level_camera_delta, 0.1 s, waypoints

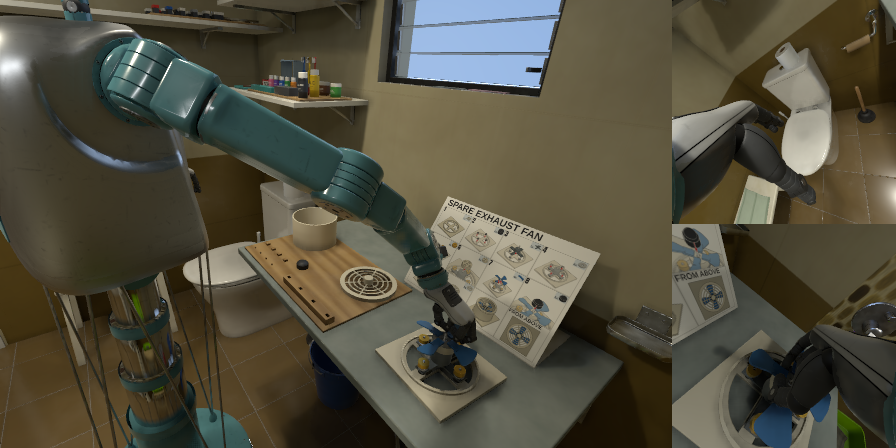R 282 545 594, 7 99 12, 59 6 -80, 6, tips 18 31 107, 18 60 108, 7 45 63. L -540 470 1222, 0 100 0, -28 0 -96, 96, tips 15 12 123, 21 -106 124, 4 -106 125. Base. Camera 627, 2 42 91, 100 -4 0

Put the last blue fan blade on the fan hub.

R500496502500501500508t499495500i499507500m500499504 L500501501500501500500 B500500500
